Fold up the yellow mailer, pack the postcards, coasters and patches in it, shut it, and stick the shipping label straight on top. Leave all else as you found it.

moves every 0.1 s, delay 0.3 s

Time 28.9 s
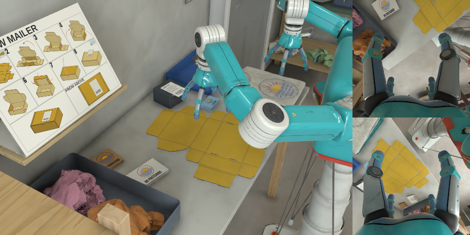C536 R604672574500600501459501409126t500427623i572500623m500572623r428500623e619638641 L525666499500600500540500591126t500573623i573500623m500427623r427500623e556641440

B500500500
L502499501501500500500
L503502505502500499500
L507504509504499497500
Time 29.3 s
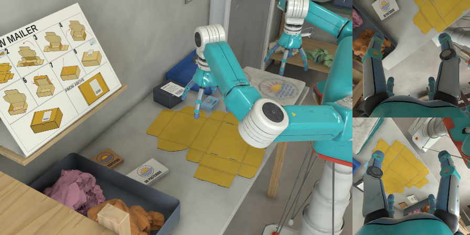C536 R604672574500600501459501409126t500427623i572500623m500572623r428500623e619638641 L525666500500600500541500591126t500573623i573500623m500427623r427500623e556641440

L510505515505498496500e498501504
L510508521507497495500e498501504
L513510525509497493500e498503503
L518511528510496490500e497505504
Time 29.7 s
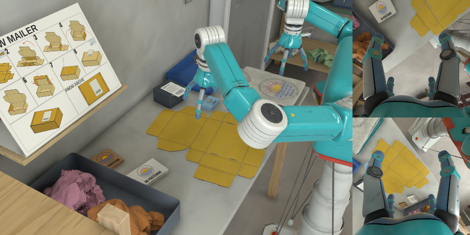C536 R604672574500600501459501409126t500427623i572500623m500572623r428500623e619638641 L527668503502600505540495592126t500573623i573500623m500427623r427500623e555642441

R502498499 L522511532511494488500e496506506
L525510535512492486500e496506506
L528510538512490483500e496506507
L532508539512488479500e496507507
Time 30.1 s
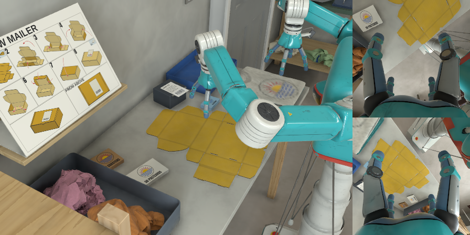C536 R604672574500600501459501409126t500427623i572500623m500572623r428500623e619638641 L533673515514597519533478592126t500573623i573500623m500427623r427500623e554643443

L533504540511486477500e496508507
L534502541510484474500e495510509
L534500541509482470500e495512509
L532497540506480467500e496510508
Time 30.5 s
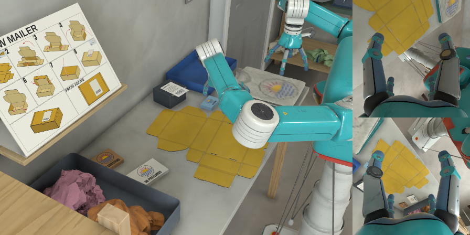C536 R604672574500600501459501409126t500427623i572500623m500572623r428500623e619638641 L546677534534585540508455589126t500573623i573500623m500427623r427500623e552645446

L528495539503478464500e496510509
L523494539501476461500e496511509
L516496537498474459500e496513510
L510501535494473457500e496515511
